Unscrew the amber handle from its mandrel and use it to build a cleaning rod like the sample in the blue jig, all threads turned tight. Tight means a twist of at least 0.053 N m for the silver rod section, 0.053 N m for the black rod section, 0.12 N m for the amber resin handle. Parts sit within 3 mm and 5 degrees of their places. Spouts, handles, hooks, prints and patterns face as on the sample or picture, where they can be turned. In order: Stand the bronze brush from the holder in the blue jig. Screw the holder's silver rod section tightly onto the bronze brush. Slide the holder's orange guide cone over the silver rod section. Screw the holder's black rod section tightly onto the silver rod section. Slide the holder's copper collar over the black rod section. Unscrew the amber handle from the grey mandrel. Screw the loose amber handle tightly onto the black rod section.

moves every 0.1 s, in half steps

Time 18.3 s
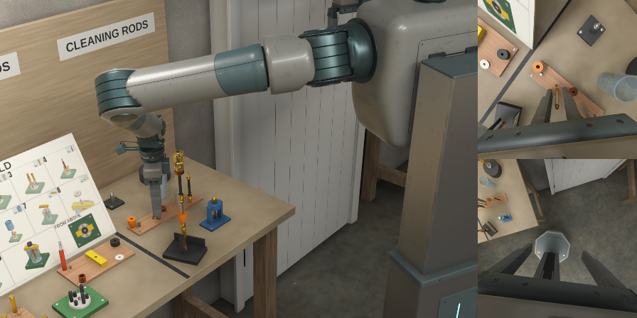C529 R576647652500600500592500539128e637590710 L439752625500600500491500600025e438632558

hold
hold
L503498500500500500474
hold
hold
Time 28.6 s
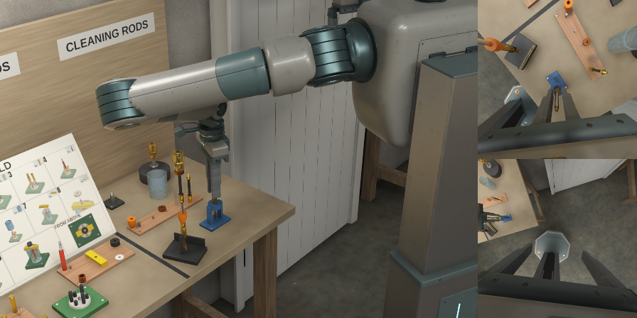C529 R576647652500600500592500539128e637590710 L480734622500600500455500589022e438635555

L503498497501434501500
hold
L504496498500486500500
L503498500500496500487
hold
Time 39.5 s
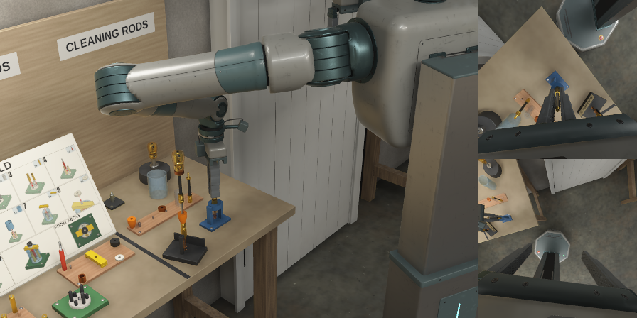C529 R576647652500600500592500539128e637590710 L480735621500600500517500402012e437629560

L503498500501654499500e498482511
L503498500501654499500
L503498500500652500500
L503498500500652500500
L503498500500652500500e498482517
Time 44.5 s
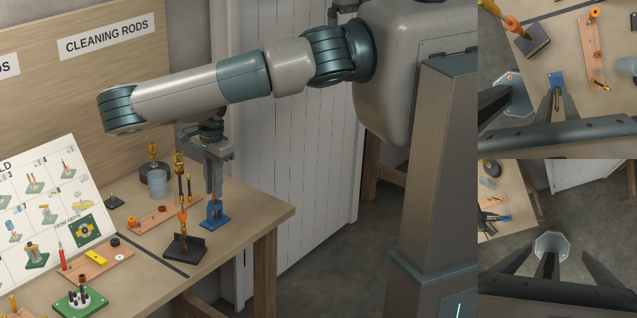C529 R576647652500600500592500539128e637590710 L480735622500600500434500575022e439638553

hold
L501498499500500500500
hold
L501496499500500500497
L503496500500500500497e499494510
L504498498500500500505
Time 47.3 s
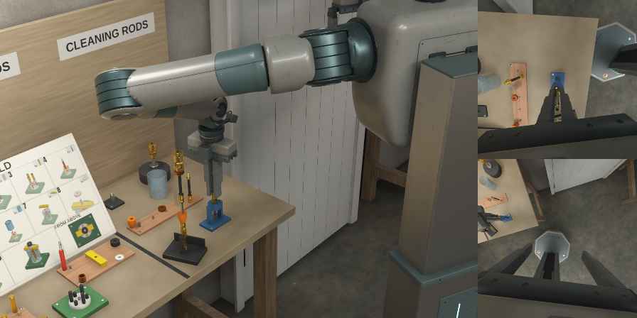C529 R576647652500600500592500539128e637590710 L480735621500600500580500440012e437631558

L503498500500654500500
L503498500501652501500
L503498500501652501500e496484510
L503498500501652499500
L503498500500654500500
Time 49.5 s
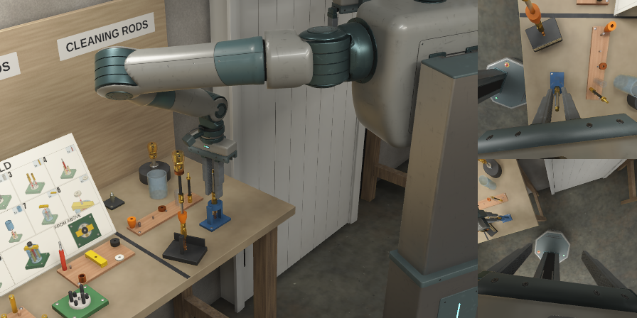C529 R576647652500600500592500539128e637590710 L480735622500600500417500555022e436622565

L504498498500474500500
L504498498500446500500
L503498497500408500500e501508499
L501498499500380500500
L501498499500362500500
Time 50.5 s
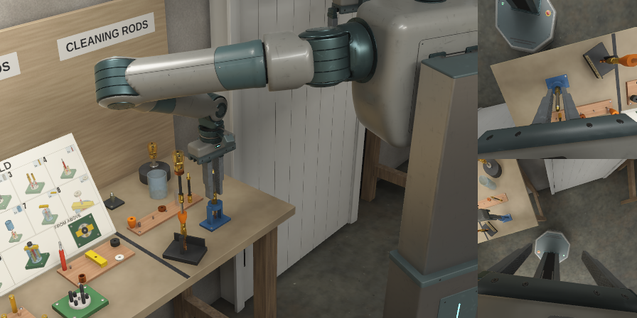C529 R576647652500600500592500539128e637590710 L480735621500600500433500426022e437626561

L503498500500348500500
L503498500501348501500
L501498499501346501500e503512494
L503498497500350500500
L503498497500370500500
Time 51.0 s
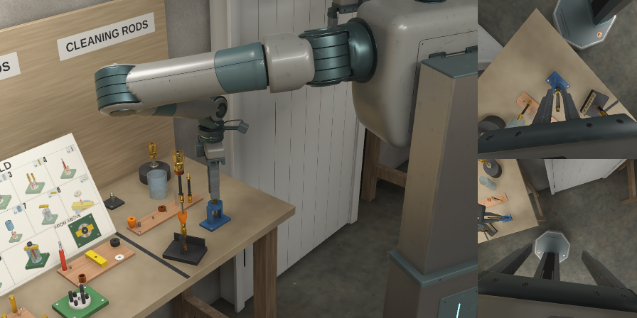C529 R576647652500600500592500539128e637590710 L480735622500600500530500405022e437629559

L503498500500396500500
L503498500500434500500
hold
L501498499500486500500
L503498497500496500487
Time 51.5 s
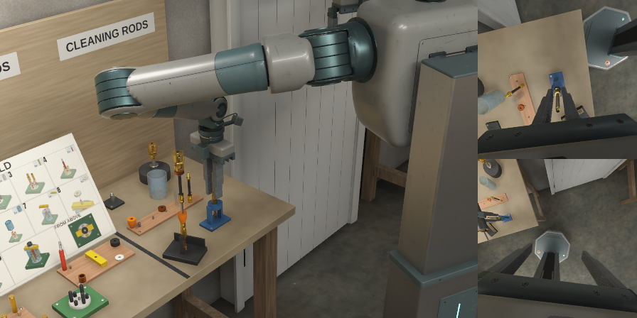C529 R576647652500600500592500539128e637590710 L480735622500600500570500428022e437631558

hold
hold
hold
L503498500500500500497
L503498500500500500497
L503498500500500500505
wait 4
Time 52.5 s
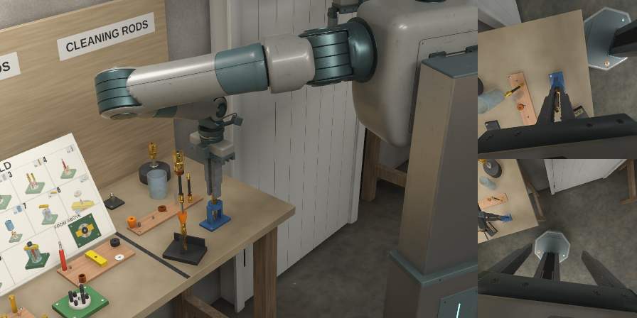C529 R576647652500600500592500539128e637590710 L480735621500600500570500429012e437631558

L503498500500522500500
L503498500500548500500
L503498500500586500500
L503498500501614501500e498486514
L503498500501634501500
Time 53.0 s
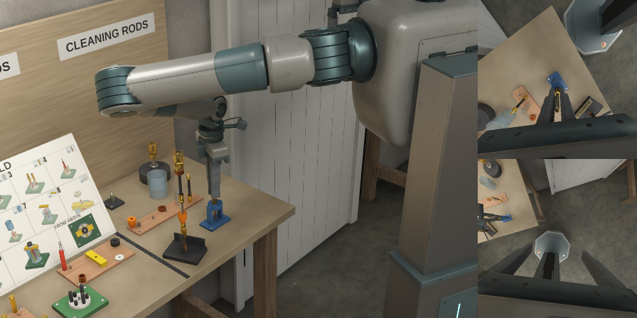C529 R576647652500600500592500539128e637590710 L480735621500600500531500405012e437630559

L501498499501642501500
L501498499500646500500
L501498499500648500500
L503498500500648500500e498486514
L503498500501648501500
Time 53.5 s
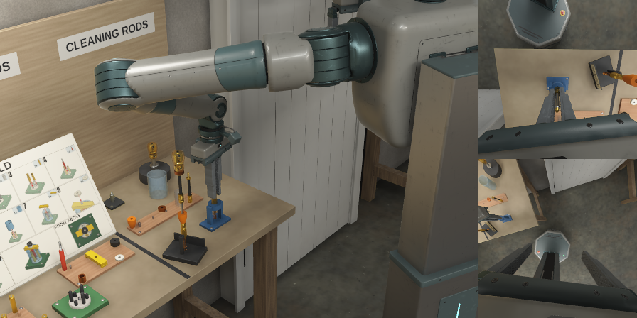C529 R576647652500600500592500539128e637590710 L480735621500600500437500422012e437627561

L501498501501648501500
L501498501501648501500e499484518
L501498501500648500500
L501498501500646500500
L503498500500626500500
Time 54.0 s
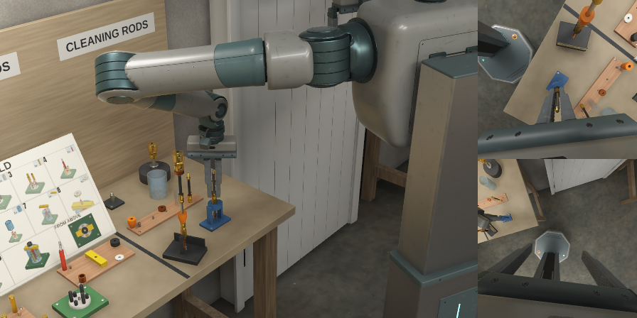C529 R576647652500600500592500539128e637590710 L480735621500600500401500511012e437624564

L503498500500602500500
L504498498500566500500
hold
hold
hold
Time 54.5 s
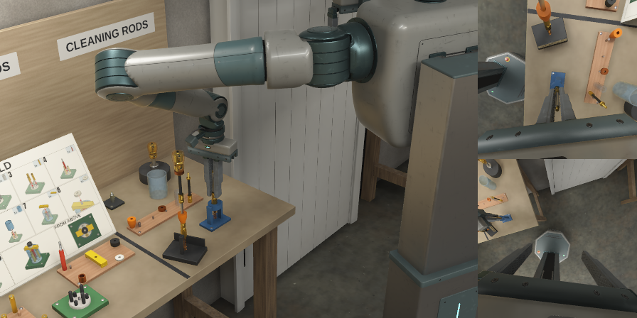C529 R576647652500600500592500539128e637590710 L480735622500600500411500546012e436623565

hold
hold
L501498499500500500514
hold
hold
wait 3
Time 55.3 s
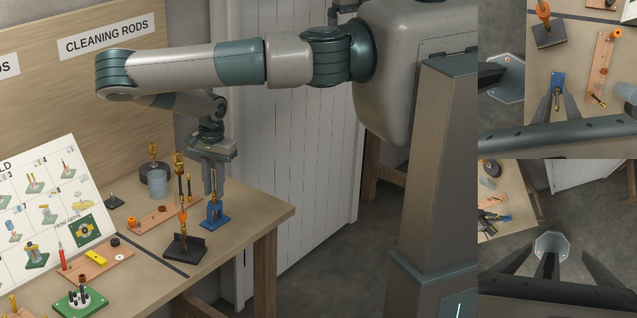C529 R576647652500600500592500539128e637590710 L480735621500600500411500546026e436623564

L503484500
L504466498e498482496
L504442498e498472487
L504418498
L501392499
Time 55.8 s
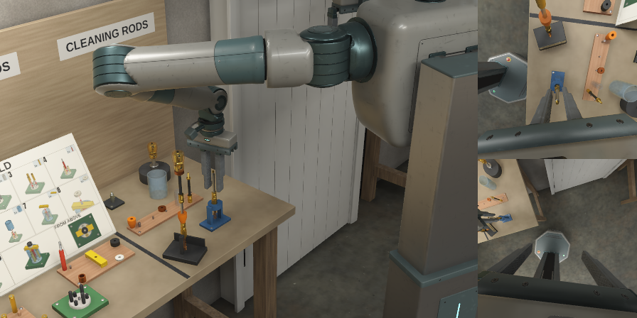C529 R576647652500600500592500539128e637590710 L480728621500600500411500546026e436619562

L501372499
L501358499
L493362496500498500504
L460400493500486500500
L426448489500472500504
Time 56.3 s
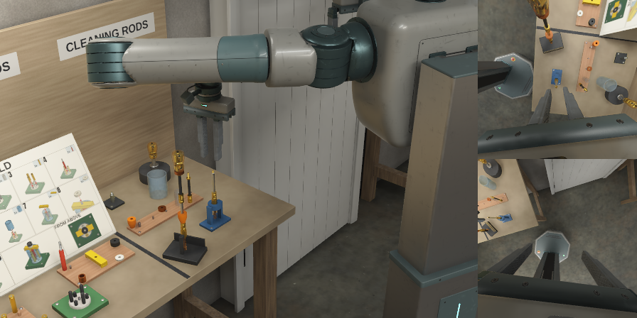C529 R576647652500600500592500539128e637590710 L479705621500600501411500546030e436611551

L399494486499458499500
L387524484497452500503
L385538484499448501500
L385544484500448503504
L386544485500448503500
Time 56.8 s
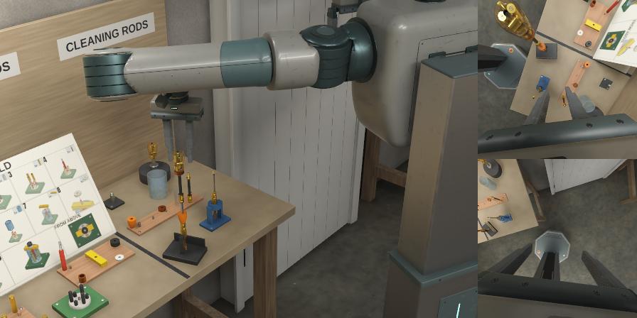C529 R576647652500600500592500539128e637590710 L459706619501600500402501518041e438613540

L386544485501448501503e502504486
L386544485501448501500
L387548484501448501500
L393558483500448503500
L402568486500448503500
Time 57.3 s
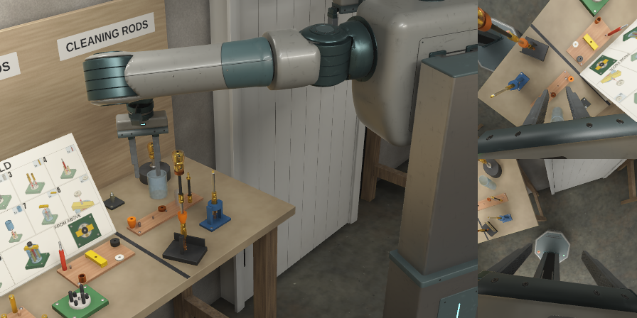C529 R576647652500600500592500539128e637590710 L436715617501600500402501483044e438614538

L422586488500448503500
L440598491500448503500
L464604494500452503500
L483602498501458501500
L494586497501470501500
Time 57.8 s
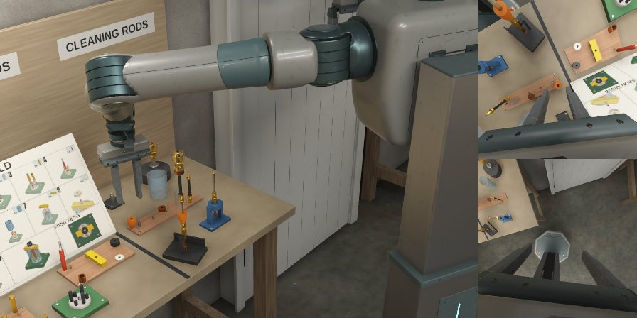C529 R576647652500600500592500539128e637590710 L422736615500600500415500447044e437619546

L500566497501482501500
L501542499
L503524500
L503510500
hold
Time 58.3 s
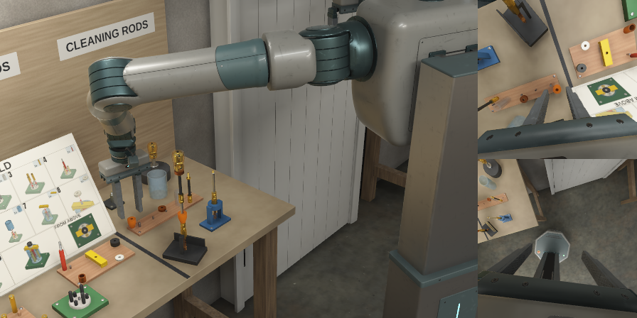C529 R576647652500600500592500539128e637590710 L422745615500600500419500441044e437623551

hold
hold
L503506500500500500492
L504514498
L504524498
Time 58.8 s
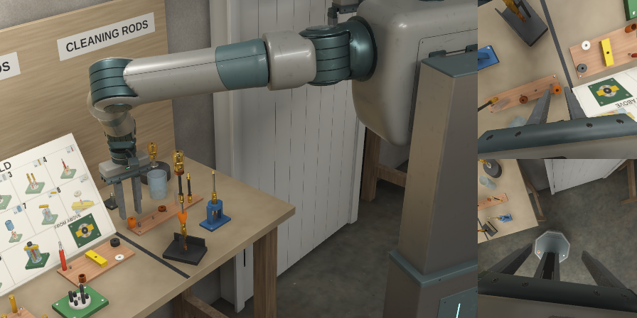C529 R576647652500600500592500539128e637590710 L422746615500600500419500441036e437623551

L503530500
L503528500
L503522500
hold
hold
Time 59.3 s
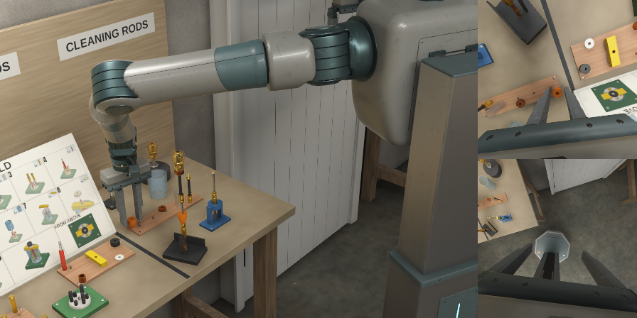C529 R576647652500600500592500539128e637590710 L422752615500600500419500441036e437626554

L503500500
L503498500500500500464
hold
hold
hold
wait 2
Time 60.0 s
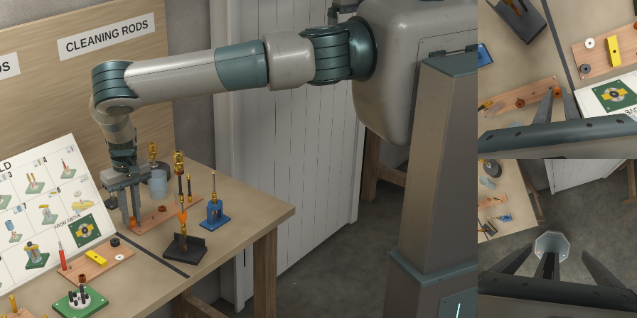C529 R576647652500600500592500539128e637590710 L422752615500600500419500441022e437626554

L504484498
L504468498
L501444499500496500500
L503424497500492500500
L504396498500480500500
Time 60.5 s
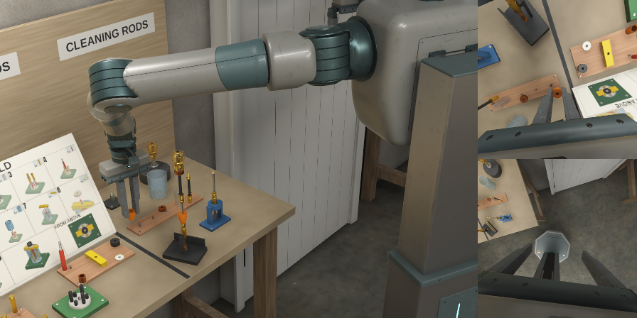C529 R576647652500600500592500539128e637590710 L422744615500600500421500439022e437623550

L508376500500468500500
L526366502500458500500
L547370502500452500500
L578388506500450500500
L602408510497450500500
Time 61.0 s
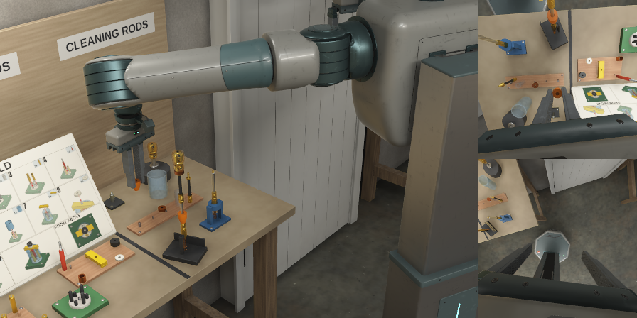C529 R576647652500600500592500539128e637590710 L430720616500600501442501419022e438617539

L624430513499450499500
Re500502500 L634444514499450499500e498488511
L639452514499450499500e494490522
L639454514500448500500e492488533
L639456514499448499500
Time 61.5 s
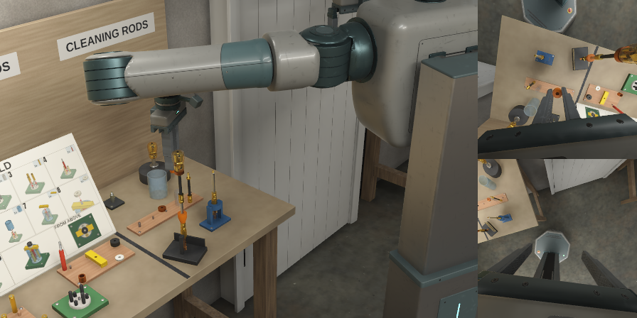C529 R576647652500600500592500539128e638590710 L453710619499600500469500405022e438615539

L637460514500450497500
L627468513500456497500
L612480511501464499500
L584498506500474500500
L558512505
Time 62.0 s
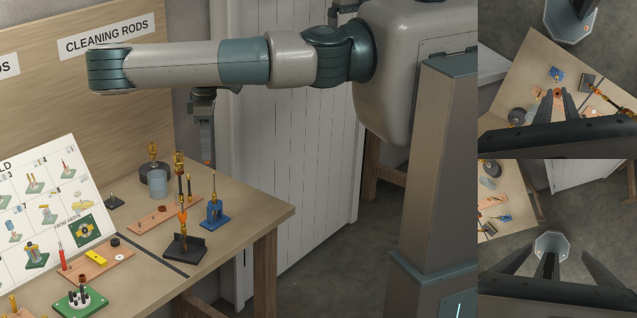C529 R576647652500600500592500539128e637590710 L477705621499600500499500400022e436614550

L534516501
L517514499
L507508498
L504504498
hold
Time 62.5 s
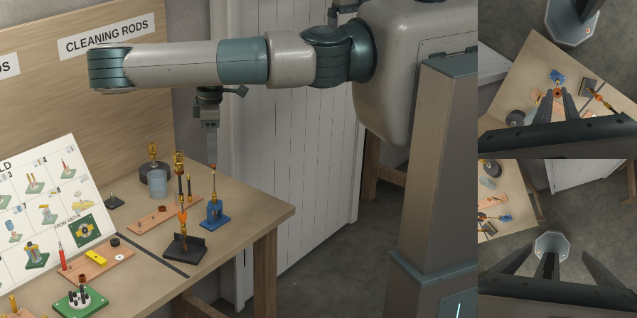C529 R576647652500600500592500539128e637590710 L480707621500600500501500400022e436615553

L503500500
hold
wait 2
L503504497
L501512499
L501516499
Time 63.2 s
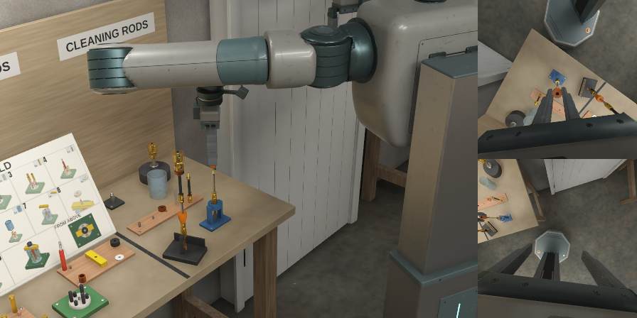C529 R576647652500600500592500539128e637590710 L480709621500600500500500400022e436615554

L503514500
L503512500
L503510500
L503510497
L503510497
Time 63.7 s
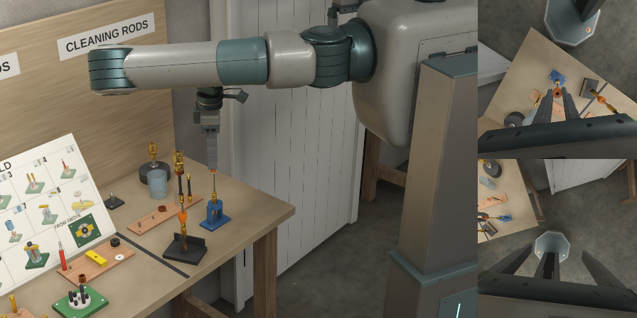C529 R576647652500600500592500539128e637590710 L480712621500600500500500400022e436616554

L503510497
L503510500
hold
hold
hold
hold
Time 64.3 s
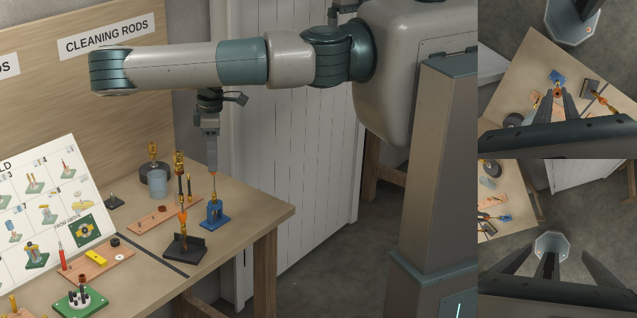C529 R576647652500600500592500539128e637590710 L480714621500600500500500400022e436617555

L503506497500500500508e500498508
L503516497e500502511
L503526500e499506513
L503532500e499508516
L503534500
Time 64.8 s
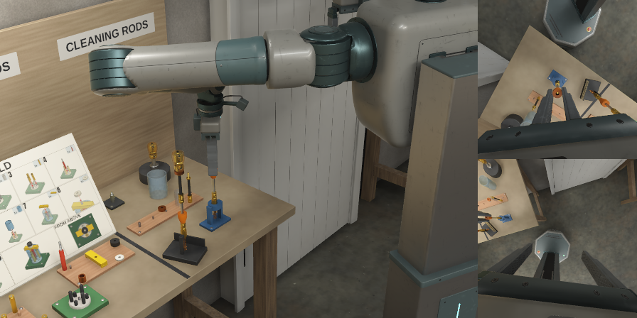C529 R576647652500600500592500539128e637590710 L480717621500600500500500400023e436618556

L503534500
L503534497
L503534497
L503534497
L503530500
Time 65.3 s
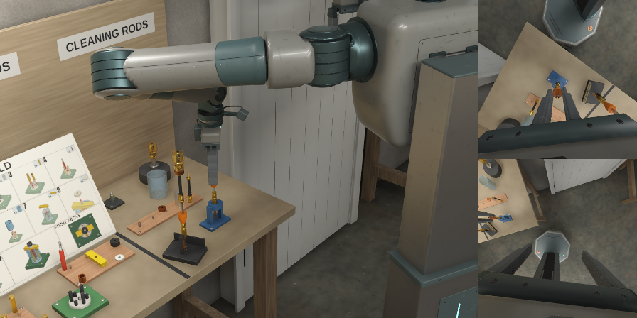C529 R576647652500600500592500539128e637590710 L480724621500600500501500400023e436620559

L503522500
L503514500
hold
hold
L501500499
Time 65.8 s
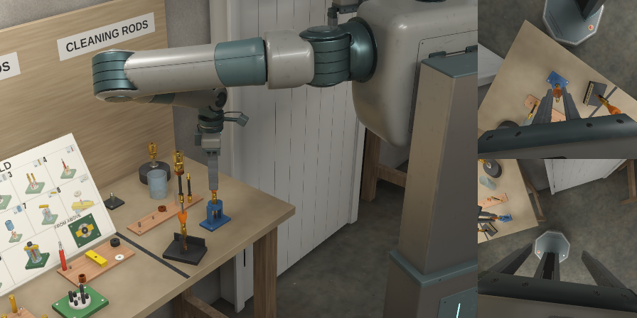C529 R576647652500600500592500539128e637590710 L480728621500600500500500400023e436622560

hold
hold
hold
L504498498500500500513
hold
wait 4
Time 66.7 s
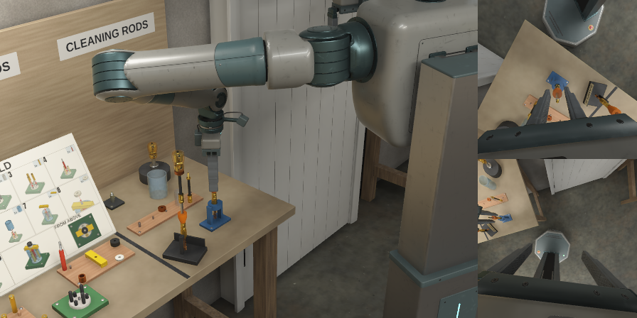C529 R576647652500600500592500539128e637590710 L480728621500600500500500400036e436622560

L501484499
L501470499
L503446500
L503426500
L503402500
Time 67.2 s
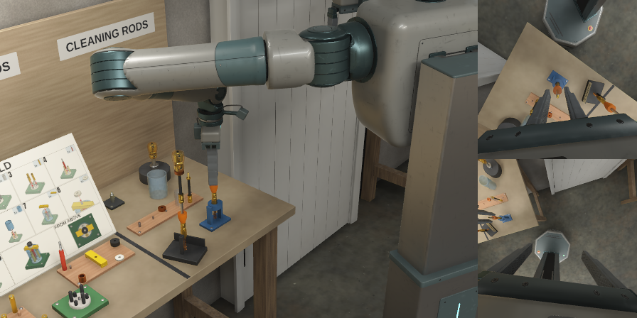C529 R576647652500600500592500539128e637590710 L480721622500600500500500400036e436619558

L499392501500496500500
L485410522500484500500e498464496
L468444544500470500500
L455482561500460500500
L446508570500454500500
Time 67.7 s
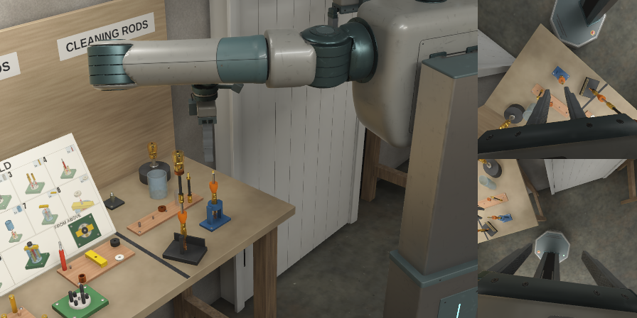C529 R576647652500600500592500539128e637590710 L476707627500600500513500401036e436614556

L445522572500452500500
L446532570500450500500
L451540566500450500500
L455550561500450500500
L461560551501452501500
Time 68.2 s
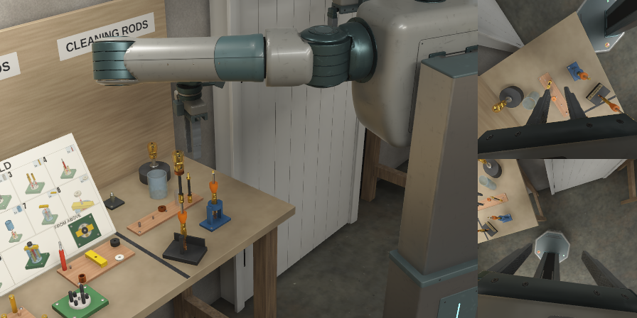C529 R576647652500600500592500539128e637590710 L465714641501600500545499411036e436616567

L469568540500454503500e505522551
L480564525500466503500
L491552513501476501500
L497534506
L501520501
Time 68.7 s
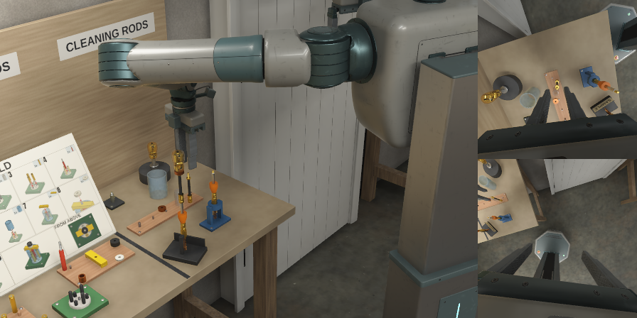C529 R576647652500600500592500539128e637590710 L461726646500600500564500423036e437620574

L503510500
hold
hold
hold
hold
L501510499500500500490
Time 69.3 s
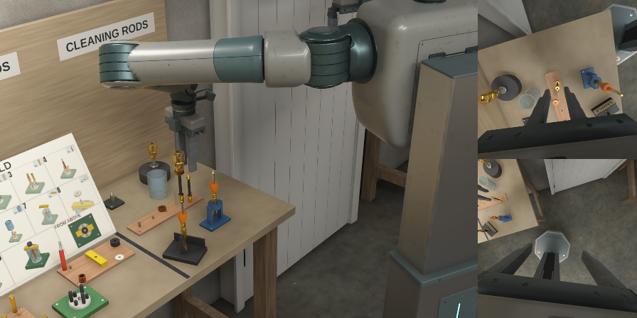C529 R576647652500600500592500539128e637590710 L461727646500600500565500424036e437621574

L501528499
L501556499
L503580500
L503592500
L503594500
